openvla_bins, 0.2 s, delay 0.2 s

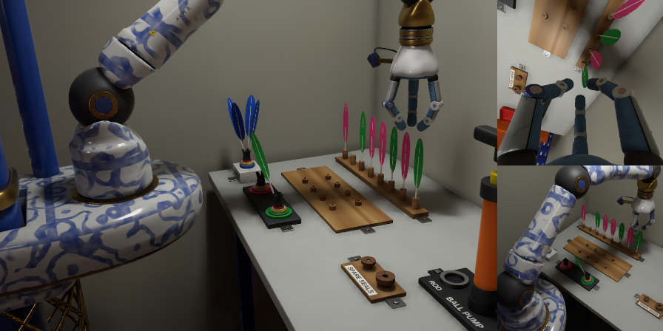R 318 -85 976, 6 94 34, 97 -13 18, 24, tips 0 -20 146, 18 10 147, -17 10 147. Base. Camera 475, -6 -94 -35

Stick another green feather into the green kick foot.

129 147 135 128 128 128 44 128 128 128 128 128 128 128 128 128 128 128 128
